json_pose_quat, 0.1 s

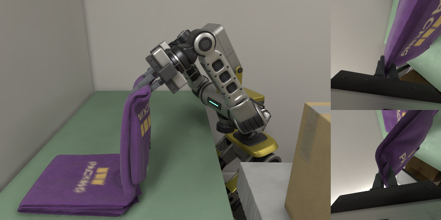R 502 207 1154, 83 34 -45, -54 26 -80, 11. L 589 362 1157, 79 -16 -59, -54 26 -80, 9. Base. Camera 762 974 1371, -35 -86 -38, -92 39 -2
{"right": {"position": [0.502, 0.207, 1.154], "rotation": [0.490, -0.580, 0.624, -0.185], "gripper": 0.011}, "left": {"position": [0.589, 0.362, 1.157], "rotation": [0.314, -0.513, 0.729, -0.327], "gripper": 0.009}, "base": [0.000, 0.000, 0.000]}

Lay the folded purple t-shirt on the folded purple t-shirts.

{"right": {"position": [0.504, 0.205, 1.147], "rotation": [0.490, -0.581, 0.623, -0.185], "gripper": 0.006}, "left": {"position": [0.589, 0.362, 1.149], "rotation": [0.310, -0.514, 0.731, -0.324], "gripper": 0.005}}
